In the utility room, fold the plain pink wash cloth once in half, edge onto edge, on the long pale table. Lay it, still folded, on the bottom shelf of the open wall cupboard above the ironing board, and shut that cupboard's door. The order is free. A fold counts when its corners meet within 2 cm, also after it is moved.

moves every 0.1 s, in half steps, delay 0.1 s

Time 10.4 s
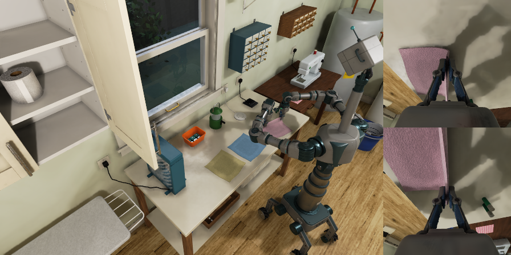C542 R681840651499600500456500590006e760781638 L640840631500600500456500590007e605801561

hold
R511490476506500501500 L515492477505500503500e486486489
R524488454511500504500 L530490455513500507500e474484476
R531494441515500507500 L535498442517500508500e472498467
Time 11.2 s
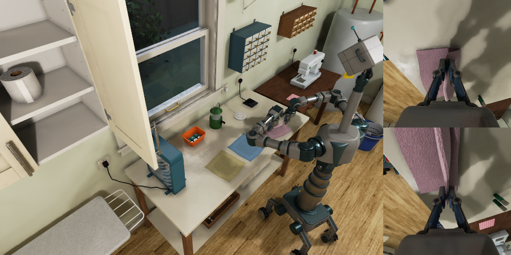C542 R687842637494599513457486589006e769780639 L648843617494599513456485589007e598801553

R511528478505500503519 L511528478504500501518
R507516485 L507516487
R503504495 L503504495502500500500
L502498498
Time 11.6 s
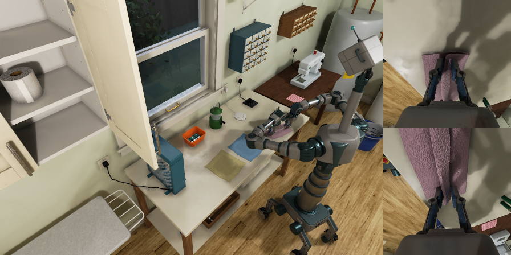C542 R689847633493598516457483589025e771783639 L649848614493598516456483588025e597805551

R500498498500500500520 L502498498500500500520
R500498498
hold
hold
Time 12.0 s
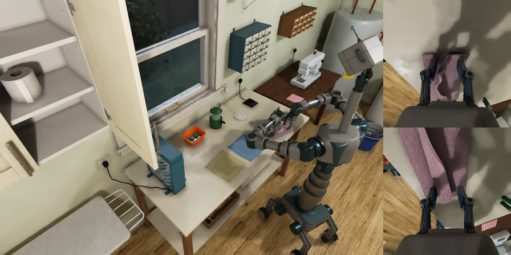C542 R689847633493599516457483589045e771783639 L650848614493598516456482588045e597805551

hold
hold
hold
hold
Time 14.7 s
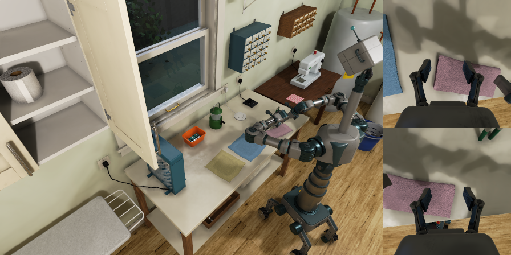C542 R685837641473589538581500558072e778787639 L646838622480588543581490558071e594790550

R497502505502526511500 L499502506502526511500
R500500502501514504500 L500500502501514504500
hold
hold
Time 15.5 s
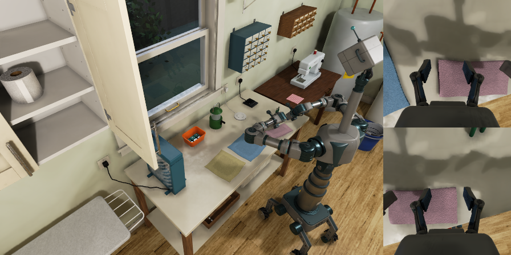C542 R684842642474587542589505544072e776790639 L645842623482587547589495544071e593790548

R500540500e501526496 L498540500
R503534497e498520498 L500534498
R503526497 L503526497
R500514498 L502514498
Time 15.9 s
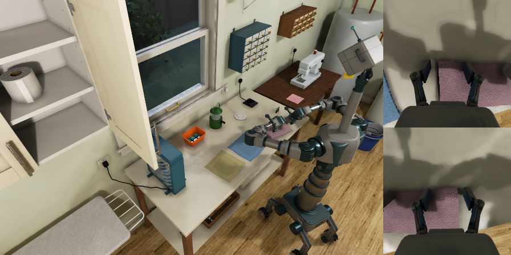C542 R684851642473586542589506545072e776795638 L644851623481586547589495545072e593795548

hold
L500510498498498498500
hold
hold
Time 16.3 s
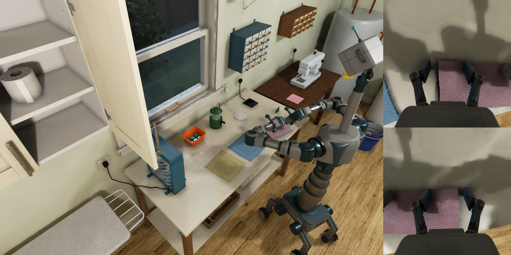C542 R684851642472586543589506545072e776795638 L644851623481586547589495546072e593795548

R497504495498500500488 L508508500501500496488
R493502492498500502476 L512506501501500494476
R490502490497498503500 L518504502
R488500489497498505464 L522506505502500492472
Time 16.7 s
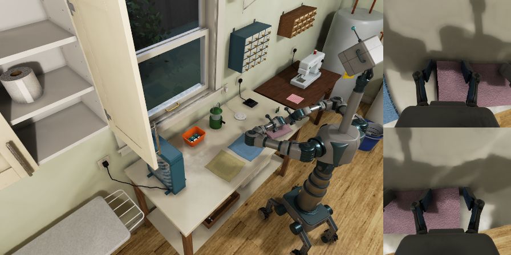C542 R683851641472586542589507545072e776796638 L645850623481586548589494546057e593795548

R488500489495500505500 L519510506502500490500
R488502491494500507460 L517512506502500490490
R485504493494500507490 L517510506502502490490
R489506496496500507490 L519510508502502490490
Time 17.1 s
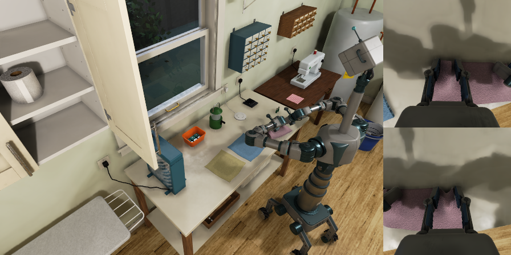C542 R681849639468586540588511545030e775796638 L648849624485586549588489546031e594796549

R489502494497498505490 L519506508502502492490
R491498494497500503490 L517502508501502494490
R491496496497500503490 L513500505
R498498498500500502490
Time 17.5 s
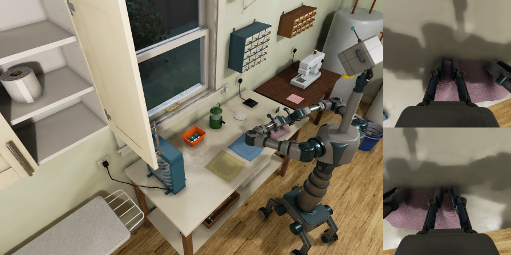C542 R678849638466586539588515545028e774797638 L650849625488586550588486545018e595797550

R502498498500500500500
L504500499500500498495
hold
hold
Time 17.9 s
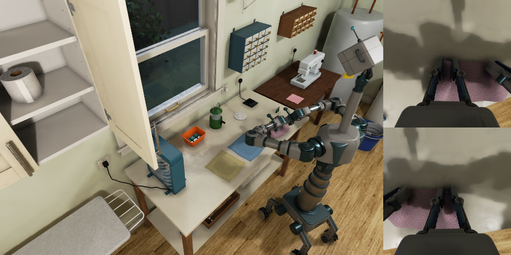C542 R678849638465585539588515545013e774797638 L651849626489586550588485545018e595797550

R502498500500500500497
hold
R502498500500500498497 L502498498
R502482498501500496500 L502482498499500504500
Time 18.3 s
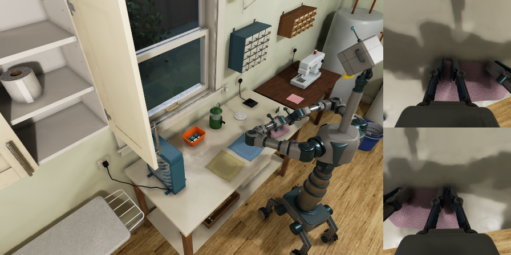C542 R678849638465586539588515545010e774797638 L651849626489586550588485545018e595797550

R500462498503500495500 L502462498496500507500
R498448498506500493500 L502448500496500509500
R499444496506500491500 L504446499496500509500
R499448496504500491500e479460504 L502448498496500509500
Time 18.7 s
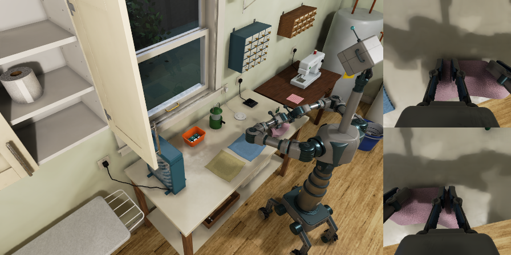C542 R678841638469586541588510546009e772793638 L651841626485586549589490545018e595793552

R499454496504500493500e483466502 L502454498496498507500
R500470498 L502470498497498503500
hold
hold
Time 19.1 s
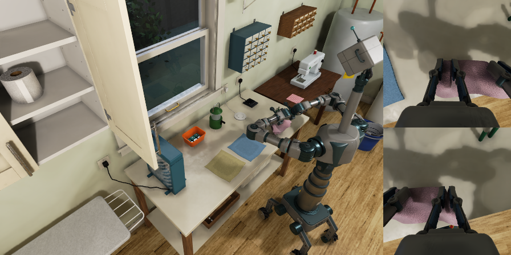C542 R678834638473586542589505546009e768786639 L651834626481586547589494546018e597787555

hold
L500498498
hold
hold
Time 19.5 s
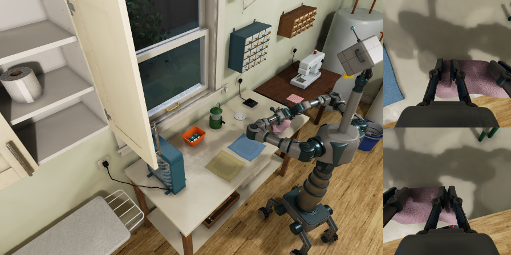C542 R678834638473586542589505546009e768786639 L651834626481586547589494546018e597787555

hold
hold
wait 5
R507472504506500501500 L510472502503500505500
R514444509511500504500 L518444504509500508500
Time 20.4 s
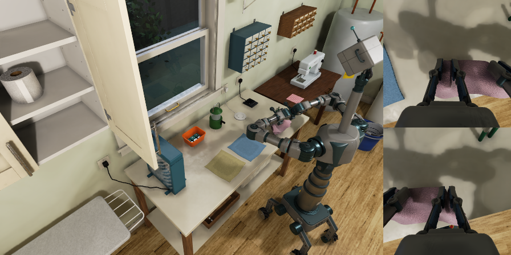C542 R678834638473586543589505546009e769786639 L651834626481586547589495546018e597787554

R524416513515500507500 L527414506514498511500
R527400516519500508500 L535400510518496512500
R529390518521500509500e532446495 L536390512519496514500
R528390520521500509500 L537390510519498514500
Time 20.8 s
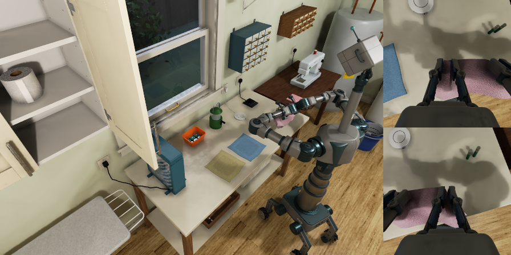C542 R682816642468579553588504547009e774779639 L657816628474579555588496547018e601779559

R529390518521500509500 L535390510519498514500
R529392518521500509500 L533394509517496514500e540430521
R526390520523500509500 L532390511519496514500e545406510
R527390518523500509500 L535390510520498512500e547396498
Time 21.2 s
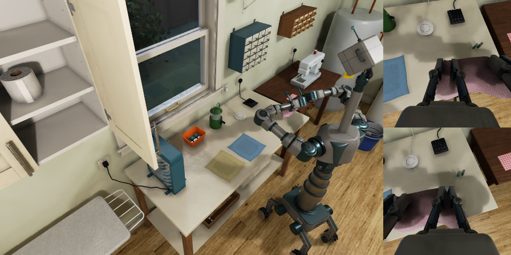C542 R688792646463568564588503547009e782769637 L664793630465568565588499548018e609765565

R527388516523500509500 L535388508520498512500e549402492
R527390516521498509500 L534390505520498512500e551420493
R527392518521500509500 L533392507520496512500e554418485
R525396518521500509500 L531398509518496512500e553428483
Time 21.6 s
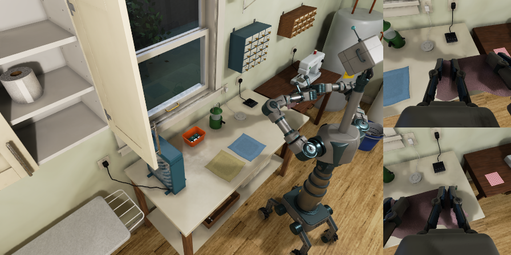C542 R694769650459554573587501548009e789761634 L672769633458554573587500550018e620744564

R520416512517500508500 L523416505514498511500e541452488
R513442507513500505500 L516442501510500508500
R503468503 L506470501507500504500
L498490500
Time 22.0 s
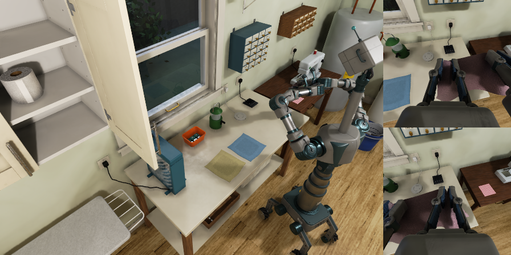C542 R699754653457544579588500548009e794756631 L677754634454544577586501551018e629732561

hold
hold
hold
hold
L499498496
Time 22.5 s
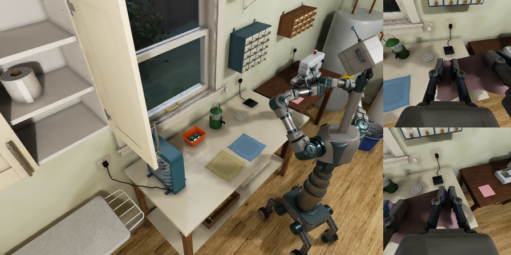C542 R698754653457544579588500548009e794756631 L677754634454544577586500551018e629732560

R497496495 L497498495
hold
hold
L499496496
hold
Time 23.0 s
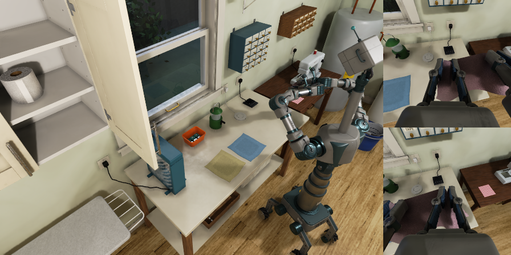C542 R698754653457544579588500548009e793756631 L677754634454544577586500551018e629732560

hold
B500501500
B499504500
B498507500
B496510500
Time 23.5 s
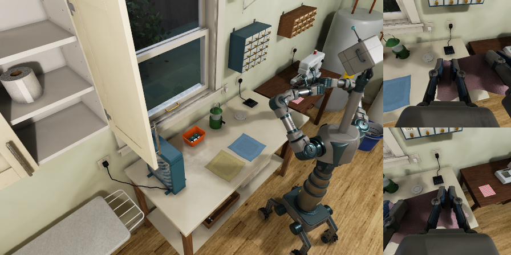C542 R698754653457544579588500548009e793756631 L677754634454544577586501551018e629732560

B495514500
B494518499
B493521499
B491524499
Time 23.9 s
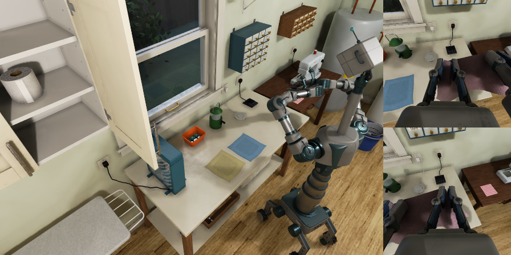C542 R693754648457544579588500548009e788755626 L672754629454544577586500551018e624732555

B490527499
B489531499
B488534499
B487537499
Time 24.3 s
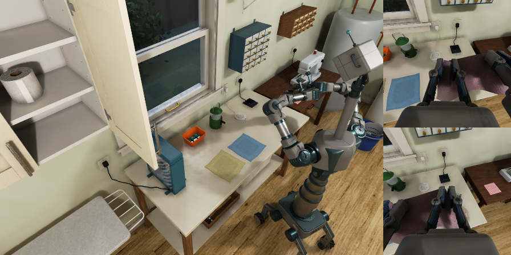C542 R684754639457544579588500548009e780755617 L663754620454544577586500551018e615732547

B486540499
B485544499
B483546499
B482549499
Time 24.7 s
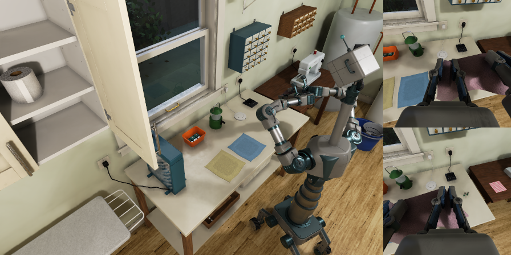C542 R671754626457544579588500548009e767755605 L650754607454544577586500551018e603732535

B482552498
B481554498
B480556499
B479559499
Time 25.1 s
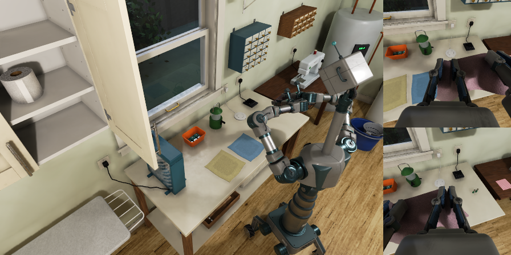C542 R655754609458544579588500547009e751755588 L633754590455544578587500550018e586732519

B479560498
B478563498
B477564498
B476566498
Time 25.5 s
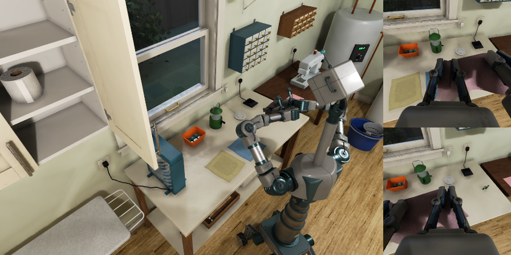C542 R636754590458544579588500547009e732756568 L614754571455544578587500550018e567732500

B476568498
B476569498
B476570498
B476570498
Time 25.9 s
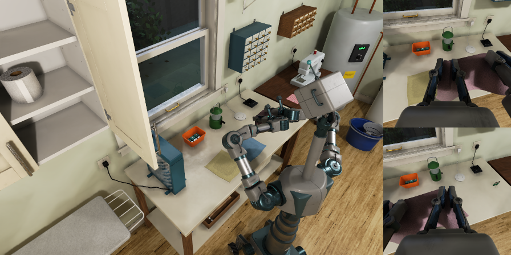C542 R614754568458544580589500546009e711756546 L593754549456544578587500549018e545732479

B475572498
B474573498
B474573498
B474572498
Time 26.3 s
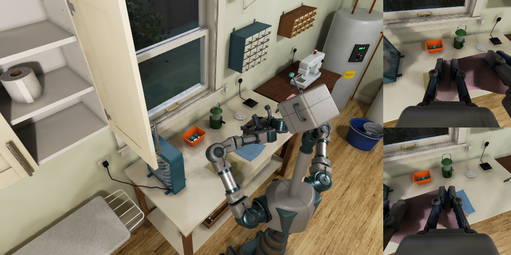C542 R592754546459544580589500546009e688756523 L570754527456544578587501549018e522732457

B474572498
B474572498
B474573498
B475572498
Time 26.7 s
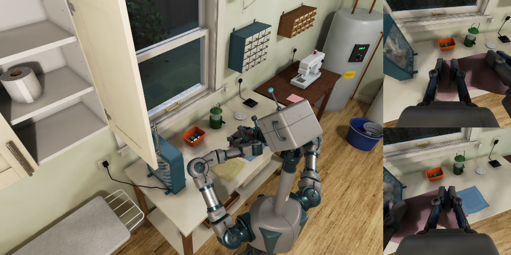C542 R568754523460544580589500545009e665756500 L546754504457544579588500548018e499732435

B475572498
B476570498
B475570498
B475569498
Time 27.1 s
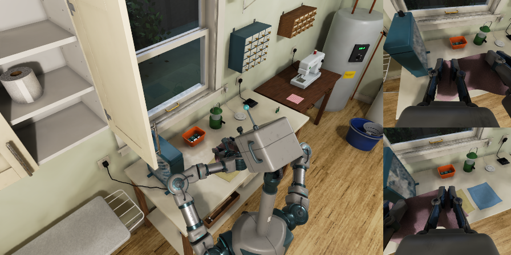C542 R545754501460544580589500545009e642756477 L523754482457544579588500548018e475732413

B476568498
R499496496 B477565498
B478564498
B478563498
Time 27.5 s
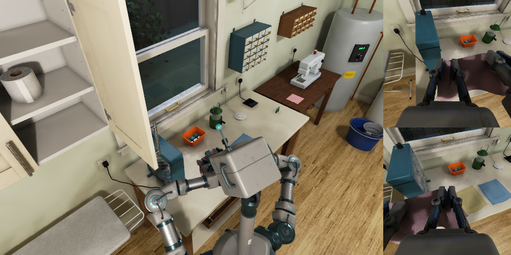C542 R523754480460544581590500544009e620756456 L501754462458544579588500547018e453732393

B479560498
B479557499
B480555499
B481553499
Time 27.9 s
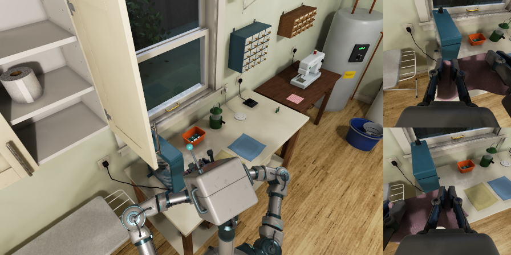C542 R504754461461544581590500544009e601756436 L482754443458544579588500547018e433732375

B482551498
B483549498
B484546499
B485543499
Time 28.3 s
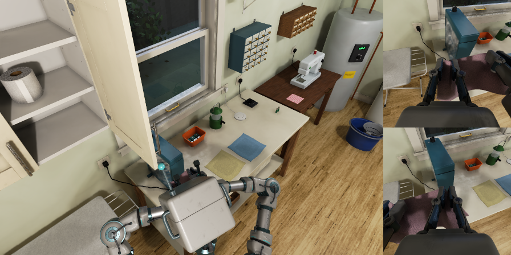C542 R488754446461544581590500543009e584756420 L466754428458544580589500546018e416732359

B486540499
B487537499
B488533499
B489530499
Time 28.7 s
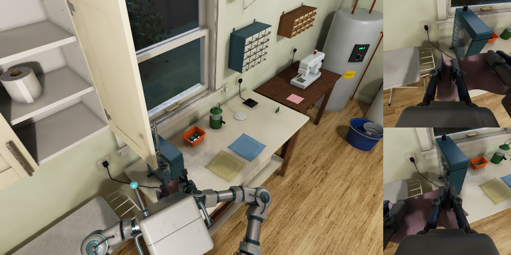C542 R474754434462544581590500543009e570756408 L452754416459544580589500546018e402732347

B491526499
B492523499
B493520500
B494517500
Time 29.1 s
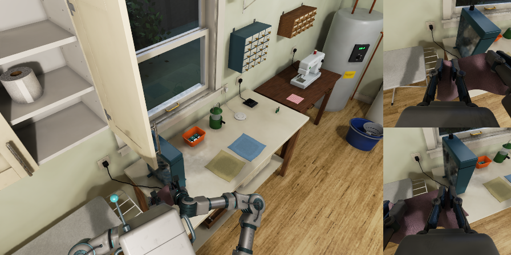C542 R466754427462544581590500543009e561756399 L444754409459544580589500546018e393732339

B495513500
B497509499
B498506500
hold
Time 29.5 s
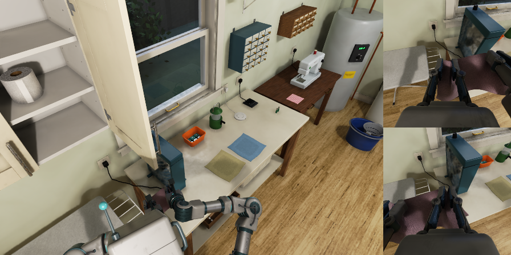C542 R462753423462544581590499543009e557756395 L440754405459544580589500546018e389732335

hold
hold
hold
hold
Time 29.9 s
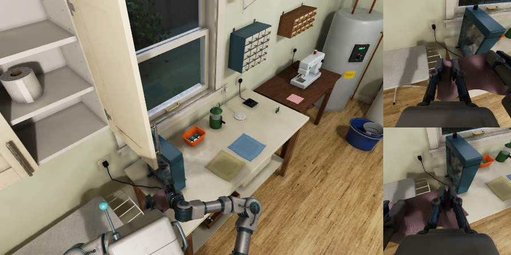C542 R462754423462544581590500543009e556756395 L440754405459544580589500546018e388732334

hold
hold
B500502500
B501509498
B503518496
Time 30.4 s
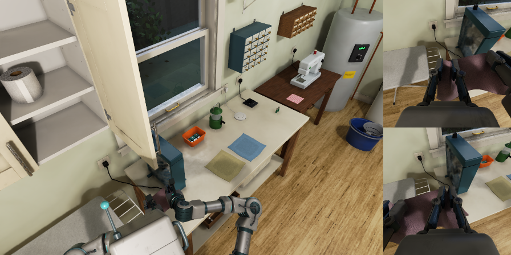C542 R462754423462544581590500543009e556756394 L440754405459544580589500546018e388732334

B504529494
B505538492
B506547490
B507553488
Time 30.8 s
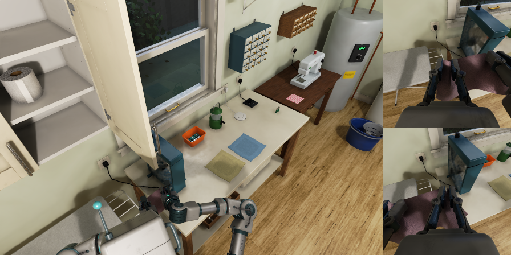C542 R455754421463544582591500541009e545755391 L432754403460544580590501544018e376732332

B508559487
B509563486
B510566486
B510567486
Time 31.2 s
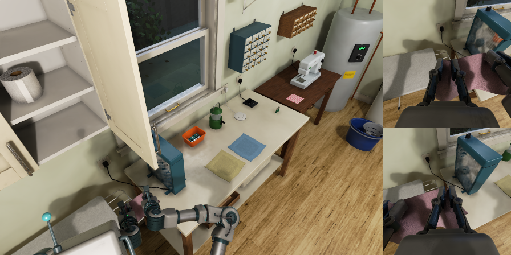C542 R434754415466544583593500538009e525755382 L411754398463544582591500541018e353732330

B510569485
B509568485
B509566486
B508561487
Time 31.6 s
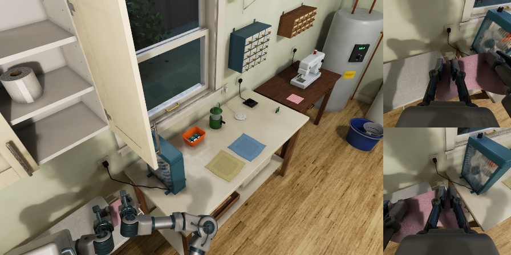C542 R411754410470544585594500534009e501756373 L387754394467544584593500537018e328732329

B508556488
B507549489
B506541491
B504533493
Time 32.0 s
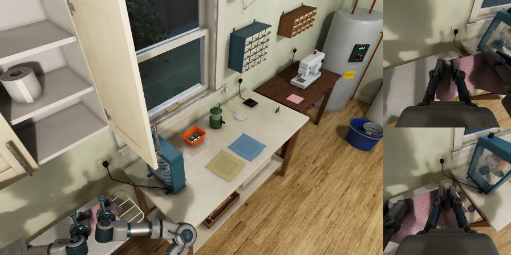C542 R390754406473544586595499530009e481756365 L366754391470544585594500533018e306732329

B503524495
B502514497
hold
hold
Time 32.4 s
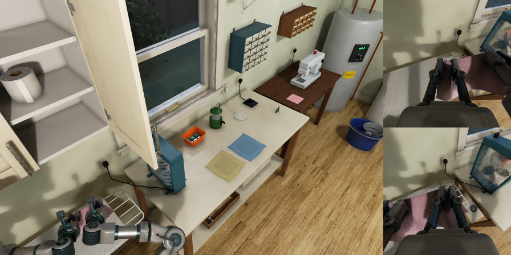C542 R382753405475544586596499529009e472756362 L357754390472544585595500532018e297732329

hold
hold
hold
hold
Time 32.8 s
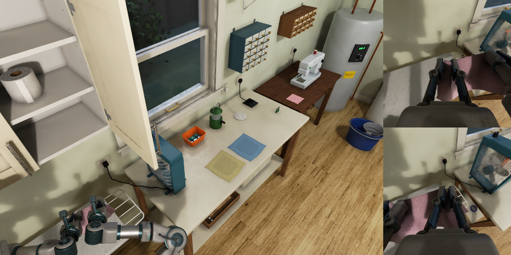C542 R384754405474544586596500529009e472756363 L359754391471544585595501532018e297732329

L495496497 B500500500
hold
R501496496 L499496496
R503490497 L501490496
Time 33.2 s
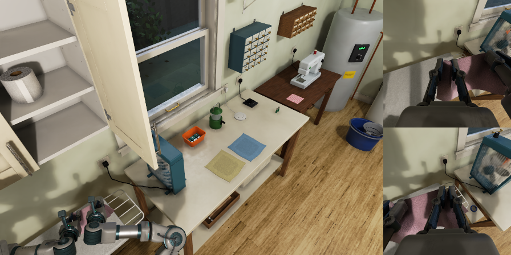C542 R383754405474544586596500529009e471756363 L358754391471544585595500532018e296732329

R501480496e494502507 L501482496e501496506
R499470496e492496510 L499472494e501488506
R497464495e492486507 L497464493e499478504
R497458495e493480505 L497456493e500472502
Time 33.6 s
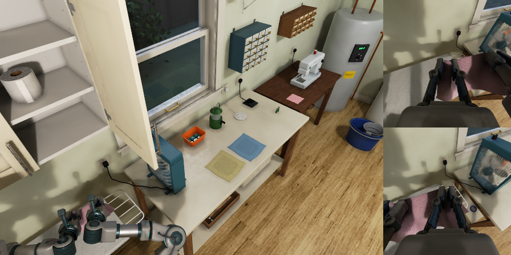C542 R383750405474544586596500529009e471755363 L359750391471544585595500532018e296730329

R498448498e491474504 L499448496e502468500
R498448498e491472502 L498450498502500500500e502468500
R498456498e493472503 L498456498e502468500
R498458498e496472501 L498458498e500468502
